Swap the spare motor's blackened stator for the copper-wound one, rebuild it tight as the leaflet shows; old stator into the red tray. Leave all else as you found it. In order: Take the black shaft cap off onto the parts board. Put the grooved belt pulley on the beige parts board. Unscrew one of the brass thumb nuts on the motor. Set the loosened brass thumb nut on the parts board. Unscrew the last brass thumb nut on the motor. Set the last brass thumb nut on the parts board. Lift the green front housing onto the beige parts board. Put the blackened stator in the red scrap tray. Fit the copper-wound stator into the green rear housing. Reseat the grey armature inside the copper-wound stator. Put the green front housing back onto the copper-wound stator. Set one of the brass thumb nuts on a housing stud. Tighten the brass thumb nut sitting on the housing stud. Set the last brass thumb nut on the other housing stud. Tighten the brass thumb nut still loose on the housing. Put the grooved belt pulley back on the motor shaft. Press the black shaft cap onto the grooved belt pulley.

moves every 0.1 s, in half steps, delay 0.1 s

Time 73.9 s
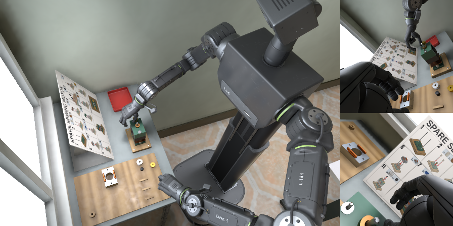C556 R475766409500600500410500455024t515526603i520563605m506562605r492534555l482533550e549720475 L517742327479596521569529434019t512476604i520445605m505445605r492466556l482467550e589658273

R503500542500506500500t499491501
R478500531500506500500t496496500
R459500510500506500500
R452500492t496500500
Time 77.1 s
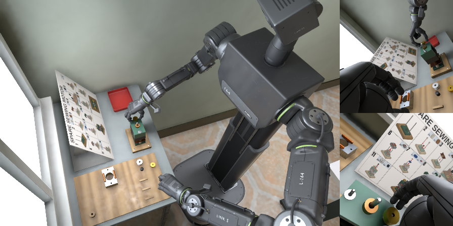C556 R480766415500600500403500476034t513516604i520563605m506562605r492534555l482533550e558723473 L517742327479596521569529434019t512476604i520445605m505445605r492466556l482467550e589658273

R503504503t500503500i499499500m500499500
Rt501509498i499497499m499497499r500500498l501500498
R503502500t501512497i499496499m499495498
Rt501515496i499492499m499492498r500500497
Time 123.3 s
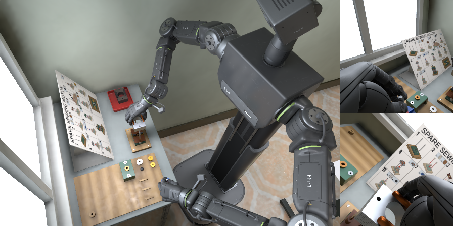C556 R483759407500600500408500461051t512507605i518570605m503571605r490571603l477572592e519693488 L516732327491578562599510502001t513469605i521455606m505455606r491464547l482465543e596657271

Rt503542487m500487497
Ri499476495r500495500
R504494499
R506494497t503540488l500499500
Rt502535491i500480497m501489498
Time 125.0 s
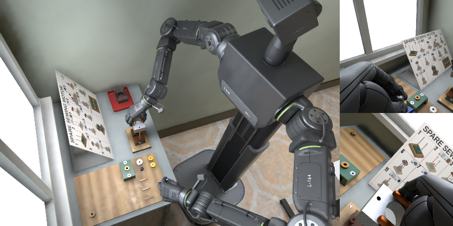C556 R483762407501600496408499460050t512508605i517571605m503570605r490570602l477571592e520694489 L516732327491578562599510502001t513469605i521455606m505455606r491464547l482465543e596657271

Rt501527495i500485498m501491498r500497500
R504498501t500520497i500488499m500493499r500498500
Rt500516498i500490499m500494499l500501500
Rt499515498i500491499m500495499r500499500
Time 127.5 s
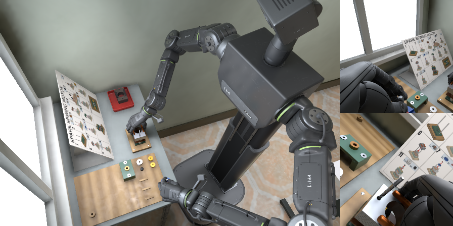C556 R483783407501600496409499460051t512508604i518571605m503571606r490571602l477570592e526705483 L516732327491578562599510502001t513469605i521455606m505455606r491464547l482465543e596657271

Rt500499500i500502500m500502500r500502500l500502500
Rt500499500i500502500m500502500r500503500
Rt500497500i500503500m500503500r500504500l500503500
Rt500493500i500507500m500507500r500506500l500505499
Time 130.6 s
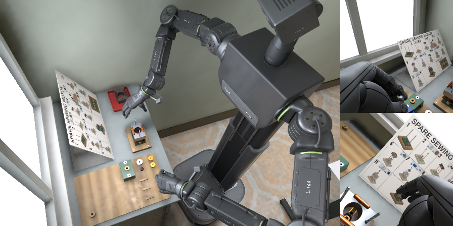C556 R479759421500600497408499461081t513490603i518589604m503589606r489590602l476587586e519679495 L513732336491578562600510501001t513469605i521455606m505455606r491464547l482465543e598673272

R460466621504504501500 L452496612
R463462609 L449496621
R468466592503502500500 L447496625
R477482572503502500500 L446496626
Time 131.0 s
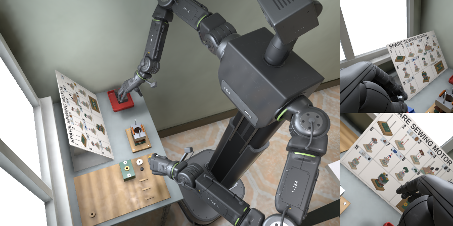C556 R471754442499600499407499463081t513490603i518589604m503589606r489590602l476588586e514652497 L504732356491578562600510501001t512469605i521455606m505455606r491464547l482465543e586689282

R482502552503502500500 L447496628e412552584
R490522533 L447496628e413544591
R496532518 L447496628e415534596
R501526507 L450498622e423528598
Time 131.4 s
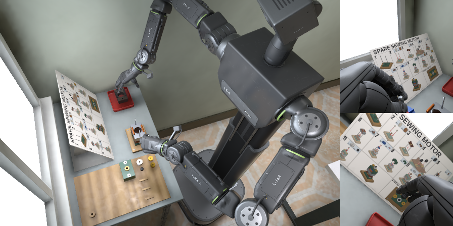C556 R468755451500600500407500464081t513490603i518589604m503589606r489590602l476588586e514651497 L495732377491578562600510502001t512469605i521455606m505455606r491464547l482465543e572697297

L454498615e430520597
L460496601e440514590
L467496588e450508580
L474498570
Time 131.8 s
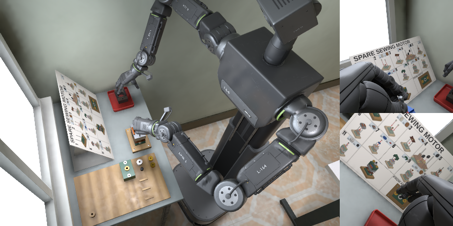C556 R468758452500600500407500464081t513490603i518589604m503589606r489590602l476588586e515653497 L487732395491578562599510502001t512469605i521455606m505455606r491464547l482465543e562700312

L481500554
L488512535
L496524521
L500544508
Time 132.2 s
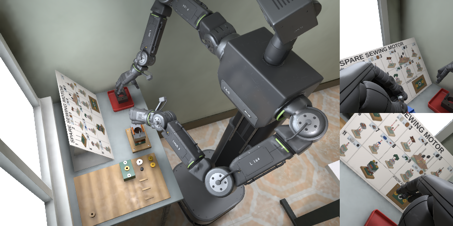C556 R468758452500600500407500464081t513490603i518589604m503589606r489590602l476588586e515653497 L483733404491578562599510502001t512469605i521455606m505455606r491464547l482465543e559701319

L503558503
L503572500
L504578499
L504576499e510522524
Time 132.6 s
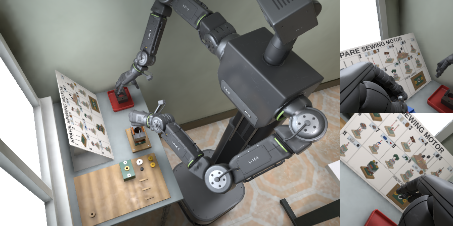C556 R468758451500600500407500464081t513490603i518589604m503589606r489590602l476588586e515653497 L483744405491578562599510502001t512469605i521455606m505455606r491464547l482465543e561706323

L506570500e507518524
L504554499
L504540499
L503522497
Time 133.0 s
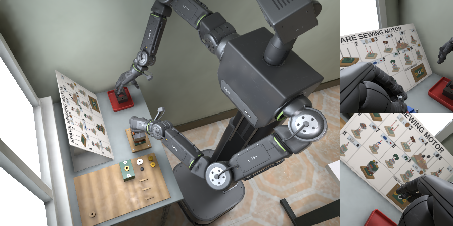C556 R468758452500600500407500464081t513490603i518589604m503589606r489590602l476588586e515653497 L483754405491578562599510502001t512469605i521455606m505455606r491464547l482465543e562708325

L504510499
hold
hold
hold
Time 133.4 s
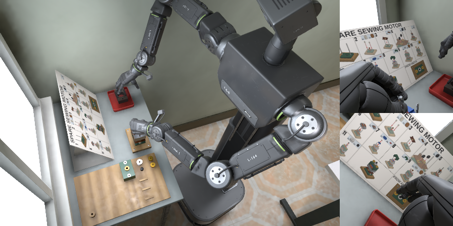C556 R468758452500600500407500464081t513490603i518589604m503589606r489590602l476588586e515653497 L483757405491578562599510502001t512469605i521455606m505455606r491464547l482465543e563709327

hold
hold
L503496497
R504496499
hold
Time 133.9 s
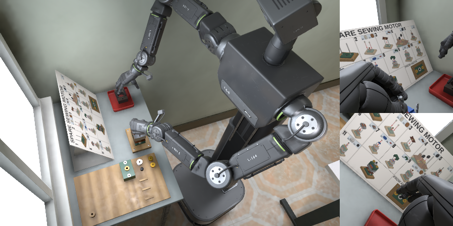C556 R468758452500600500407500464081t513490603i518589604m503589606r489590602l476588586e515653497 L483757405491578562599510502001t512469605i521455606m505455606r491464547l482465543e563709327

L503496497
hold
hold
hold
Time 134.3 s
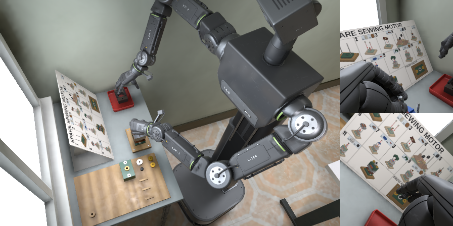C556 R468757451500600500407500464081t513490603i518589604m503589606r489590602l476588586e515653497 L483757405491578562599510502001t512469605i521455606m505455606r491464547l482465543e563709326

Rr500493501l500499500
Ri501500500m501500500r500470497l502483506
Ri502500500m502500500r502447476l505457499
Rr502453456l506448476
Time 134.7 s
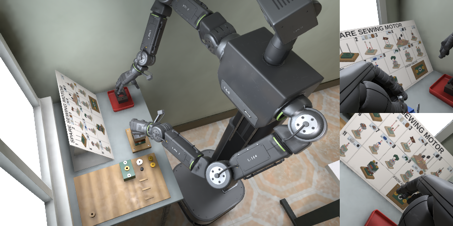C556 R468757451500600500407500464081t513489603i518589604m504589606r489580603l477583588e515653497 L483757404491578562599510502001t512469605i521455606m505455606r491464547l482465543e563709326

Rr502475460l504464460
Rr501495477
Rl500500486
Rl501500498
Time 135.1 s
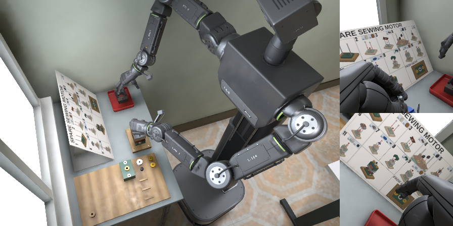C556 R468757451500600500407500464081t513490603i520589604m505589606r491533560l482532555e515653497 L483757404491578562599510502001t512469605i521455606m505455606r491464547l482465543e563709326

Rr500500497l500500497 L504500499
Rl500500498 L504506499
Rr500500498 L506512500
Rl500500499 L506518500
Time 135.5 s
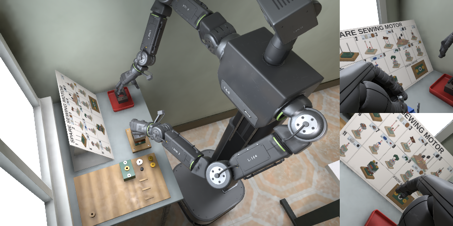C556 R468757451500600500407500464081t513489603i520589604m505589606r492533556l482533551e515653497 L483758404491578562599510502001t512469605i521455606m505455606r491464547l482465543e563709326

L504516499
hold
hold
L503498500
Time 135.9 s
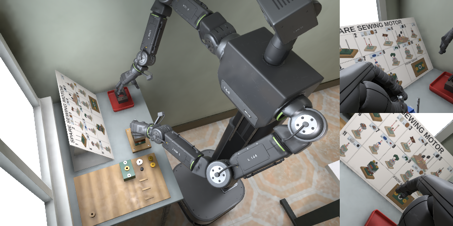C556 R468757451500600500407500464081t513489603i520589604m505589606r492533556l482533550e515653497 L483761404491578562599510502001t512469605i521455606m505455606r491464547l482465543e564710328

hold
hold
L501500504
L500502511
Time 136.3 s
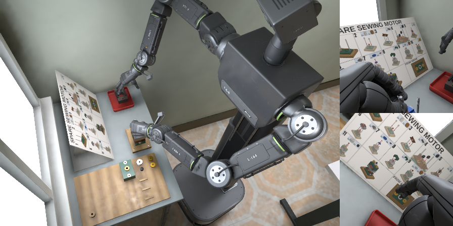C556 R468757451500600500407500464081t513489603i520589604m505589606r492533556l482533550e515653497 L483761405491578562599510502001t512469605i521455606m505455606r491464547l482465543e564710328

L499506516
L500506514
L502510510
L503510506
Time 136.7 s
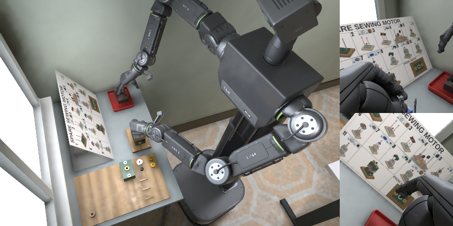C556 R468757451500600500407500464081t513489603i520589604m505589606r492533556l482533550e515653497 L482762407491578562599510502001t513469605i521455606m505456606r491464547l482465543e563711331

hold
L503504500t504488496i497507497
hold
hold
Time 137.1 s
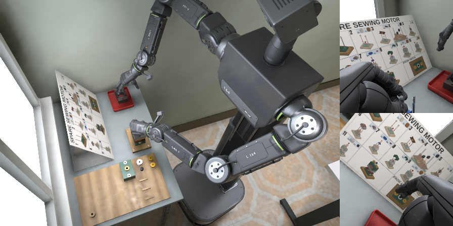C556 R468757451500600500407500464081t513489603i520589604m505589606r492533556l482533550e515653497 L482764407491578562599510502001t513469605i520455606m505456606r491464547l482465543e563711332

hold
hold
L504500496
L504506493
L504510493t502488495m500504498
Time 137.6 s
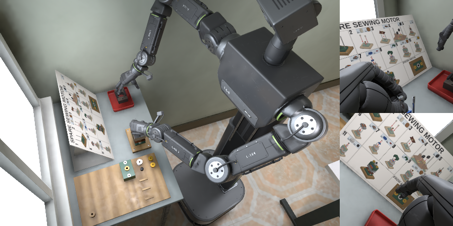C556 R468757451500600500407500464081t513489603i520589604m505589606r492533556l482533550e515653497 L482764407491578562599510502001t513469605i519455606m505456606r491464547l482465543e563711332

L504510493t501491497i499505498m500503499
L503506494t500497499i500502499m500501499
Lt500501500i500499500m500499500
Lt500501500i500499500
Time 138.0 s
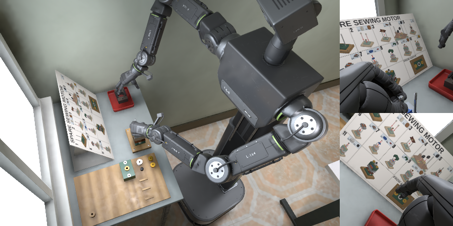C556 R468757451500600500407500464081t513489603i520589604m505589606r492533556l482533550e515653497 L482766406491578562599510502002t513469605i520454606m506456606r491464547l482465543e564711332

Lt500502500i499498500m500498500
Lt500502500i499498500m500497500
Lt500505500i500494500m500493500r500501501l500500501
Lt500507500i500492500m500491500l500501503
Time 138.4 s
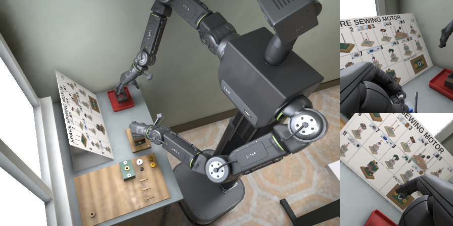C556 R468757451500600500407500464081t513489603i520589604m505589606r492533556l482533550e515653497 L482766406491578562599510502006t513472605i519452606m506454605r491464547l482465543e563711332

Lt500504500r500502505
Li501497500r500501504l501501504
hold
Lr500500502l500500502
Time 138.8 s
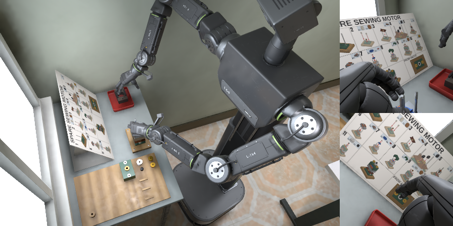C556 R468757451500600500407500464081t513489603i520589604m505589606r492533556l482533550e515653497 L482766406491578562599510502019t513477605i520445606m506445605r491466551l482467547e564711332

hold
Lr500500502l500500501
Ll500500501
Lr500500502
Lr500500502
Ll501500501
hold
L506492494
L507478484l500501500
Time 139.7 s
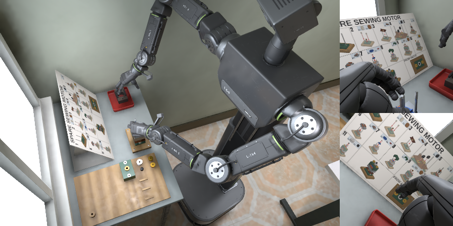C556 R468757451500600500407500464081t513489603i520589604m505589606r492533556l482533550e515653497 L482766406491578562599510502019t513477605i520445606m506445605r492466555l482467550e564711332

L510462467
L512448453
R504498499 L519444438497504503500e505470421
L526448430492510506500e505462412
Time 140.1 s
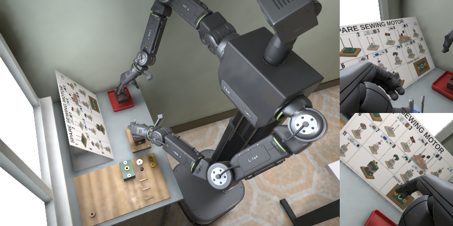C556 R468757451500600500407500464081t513489603i520589604m505589606r492533556l482533550e515653497 L483760401491578562599510502019t513477605i520445606m506445605r492466555l482467550e564710326

L537456416485518510500e510452401
L549464402479524516500e517444391
R506498491t500505501i500493501m500495500 L557468388475530520500
R510496476 L563470379473532521500
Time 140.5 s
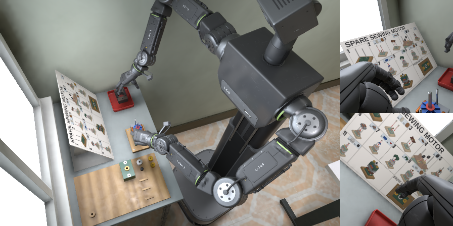C556 R468758451500600500407500464081t513490603i520588604m505589606r492533556l482533550e515653497 L489753387491583555598517491019t513477605i520445606m506445605r492466555l482467550e566704310

R514496452i500493501 L565472374472534520500
R518496428t499506501i500497500m500496500 L567472372470534521500
R523496405t499505500i500498500m500496500 L567472372470534521500
R527494384t500504500m500496500 L567472372470534521500
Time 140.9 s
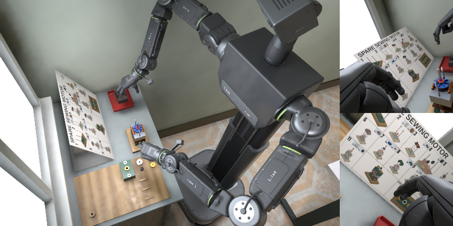C556 R470757441500600500407500464071t512498605i520580606m505582606r492533556l482533550e515660498 L500748363488590541591527468019t513477605i520445606m506445605r492466555l482467550e575687288

R531494371t500504501i500498500m500499500 L565472374470534519500
R531494363t501516501i500492501m500492500r500501498l501500498 L565474374470534519500
R531494360t500499500i500501500m500499500r500501500l501500500 L563474379472532520500
R533492358t500496499i500502500e501638428 L557478391475530517500
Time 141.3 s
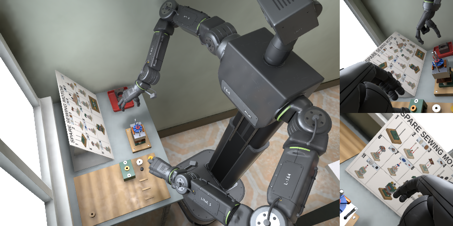C556 R474757422500600500407500464058t513506606i520575606m505578606r492534555l482533549e518676496 L508744345484594530581530449019t513477605i520445606m506445605r492466555l482467550e581674279

R533492358r500500501l500500501e495628411 L550480409479524516500
R531494357e492618397 L538486430483518511500
R527502358e493610384 L526490453487512507500
R520516360e495598374
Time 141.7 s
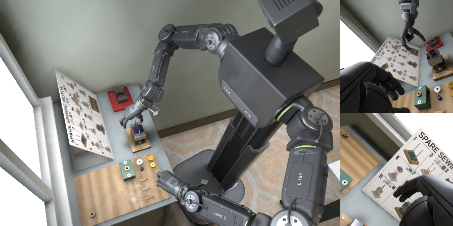C556 R478756399500600500407500464068t513499605i520579606m505580606r492534556l482533550e518698483 L516741330479595522571530436019t513477605i520445606m506445605r492466555l482467550e588661273

R509536368 L507498490497504500500
R493558378
R481576391 L503500500
R471590401
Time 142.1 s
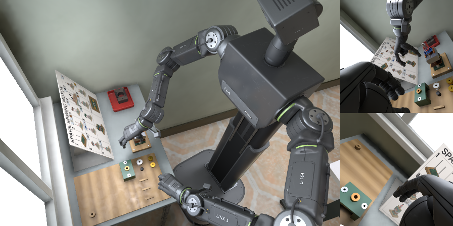C556 R479763377500600501407500464068t513499605i520579606m505580606r492534556l482533550e517713463 L516741327479596520569530434019t513477605i520445606m506445605r492466555l482467550e589658273

R471594418
R477594438
R484584459
R491570480
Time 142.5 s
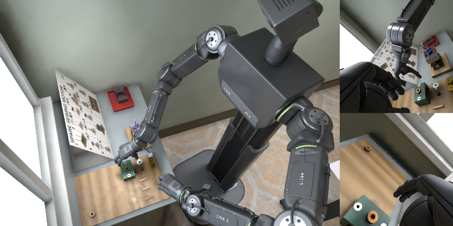C556 R474778363500600501407500464068t513499605i520579606m505580606r492534556l482533550e518719445 L517741327479596520569529434019t513477605i520445606m506445605r492466555l482467550e589658273

R496550496
R499528504
hold
hold
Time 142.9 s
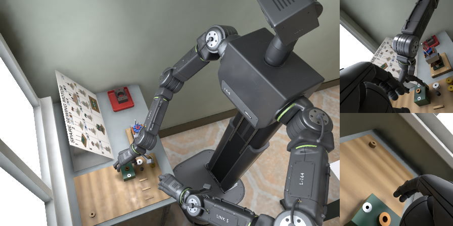C556 R473786362500600500407500464068t513499605i520579606m505580606r492534556l482533550e520721439 L517741327479596520569529434019t513477605i520445606m506445605r492466555l482467550e589658273

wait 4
R500500503 L500500503
hold
R500500503
hold
hold
R501508501
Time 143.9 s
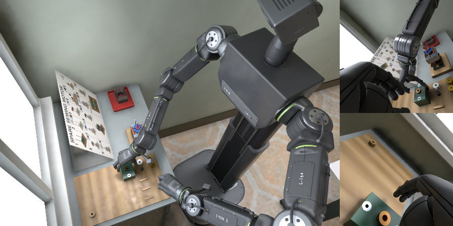C556 R473786362500600500407500464068t513499605i520579606m505580606r492534556l482533550e520721439 L516741327479596520569529434019t513477605i520445606m506445605r492466555l482467550e589658273

R501518501
R501528501500502500500e501500484
R501532501e501502482
R501530501
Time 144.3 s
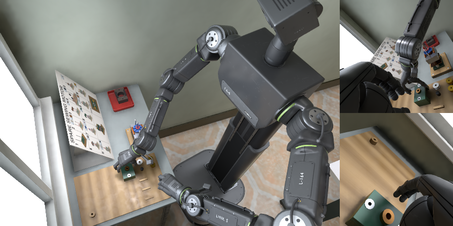C556 R473790362500600500406500465068t513499605i520579606m505580606r492534556l482533550e521722438 L516741327479596520569529434019t513477605i520445606m506445605r492466555l482467550e589658273

R501524501t500502500i500499500m500498500
R501516501t500508500i500494500m500492500
R501508501t500512500i500490500m500489500
Ri500490500m500490500
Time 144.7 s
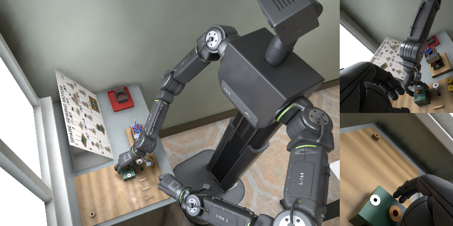C556 R473794362500600500406500465060t513503605i520576606m505575606r492534556l482533550e521722436 L516741327479596520569529434019t513477605i520445606m506445605r492466555l482467550e589658273

R501500501t500504500i500499500m500498499
Rt501512500i500497500m500495499r500500498l500500498
Rt501522498i499493500m500491498
Rt501523497i499492499m500490498r500500497l501500498
Rt501523496i499489499m500488498l501501498
Rr500500498
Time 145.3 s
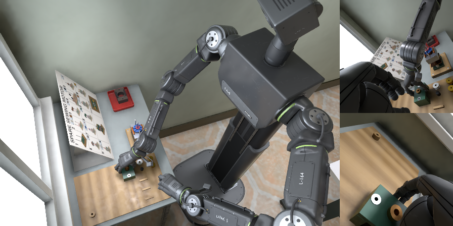C556 R473794362500600500406500465051t513509605i519572605m505572605r492534553l483533548e521722436 L517741327479596520569529434019t513477605i520445606m506445605r492466555l482467550e589658273

Rr500500498l500500498
R501488501r500500498l500500498
R501478501
R501460501r500500498l500500498
R503448503
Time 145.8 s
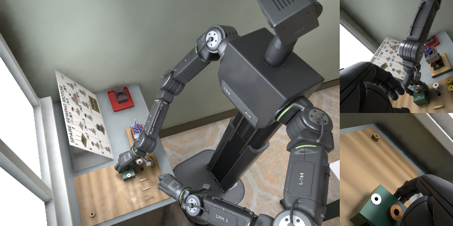C556 R473791362500600500406500465051t513509605i520572605m505572605r492534550l482533545e521722437 L516741327479596520569529434019t513477605i520445606m506445605r492466555l482467550e589658273

R507430507
R510420515r500501498l500501499
R517406528e482482552
R524398541e482478561
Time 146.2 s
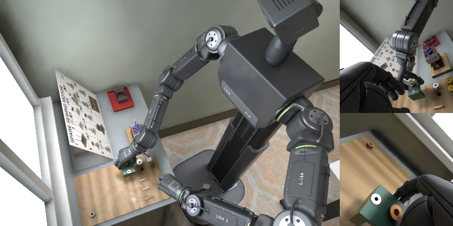C556 R474781363499600500406500465051t513509605i520572605m505572605r492534548l482534544e520721441 L516741327479596520569529434019t513477605i520445606m506445605r492466555l482467550e589658273

R530390549e481474568 L501498504
R533386555
R533390558r499501499l500501499
R530398561
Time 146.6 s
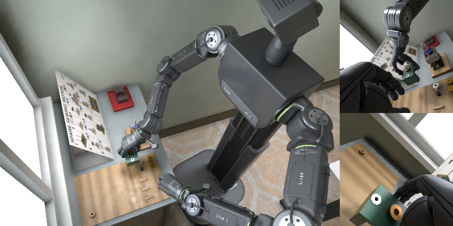C556 R479761372499600500406499465051t513509605i520572605m505572605r492535548l482535543e517716455 L516741328479596520569529434019t513477605i520445606m506445605r492466555l482467550e589658273

R525416566e478454568
R519434575e474440578
R512456588e480430589
R508476600
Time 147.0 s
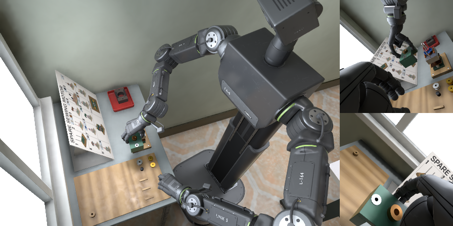C556 R482750381499600500406499465051t513509605i520572605m505572605r491535547l482535542e515710464 L516741328479596520569529434019t513477605i520445606m506445605r492466555l482467550e588658273

R505490603
R502500600
R499506586500498500500
R499512572
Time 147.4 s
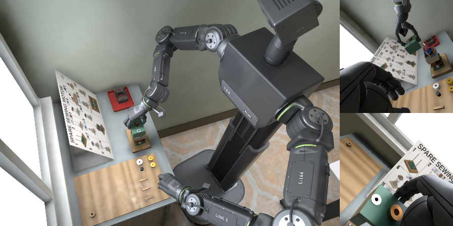C556 R483749398499600500406499465051t513509605i520572605m505572605r491535547l482535542e515699480 L516741328479596520569529434019t513477605i520445606m506445605r492466555l482467550e588658273

R500522554
R500530537
R502532521
R502528513
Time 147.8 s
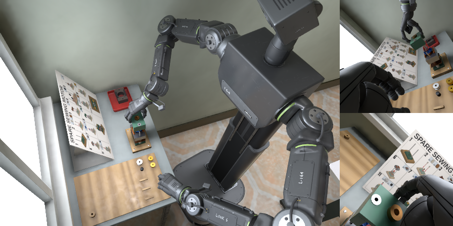C556 R482753407500600500407499464051t513509605i520572605m505572605r491535547l482535542e517690488 L516741328479596520569529434019t513477605i520445606m506445605r492466555l482467550e588658273

R503518506
hold
R503502500
hold
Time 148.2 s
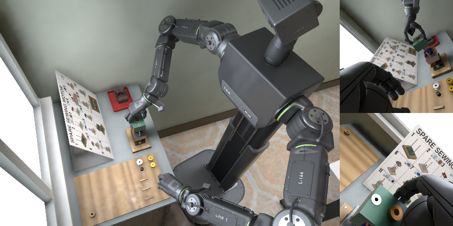C556 R482756408500600500407500464051t513509605i520572605m505572605r491535547l482535542e518691489 L516741328479596520569529434019t513477605i520445606m506445605r492466555l482467550e588658273

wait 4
R504496499
hold
hold
hold
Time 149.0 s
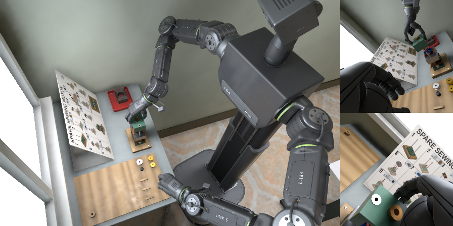C556 R483756407500600500407500464051t513509605i520572605m505572605r491535547l482535542e518692488 L516741328479596520569529434019t513477605i520445606m506445605r492466555l482467550e588658273

R503506500
R504514501
R504518501
R504518501
R501512501
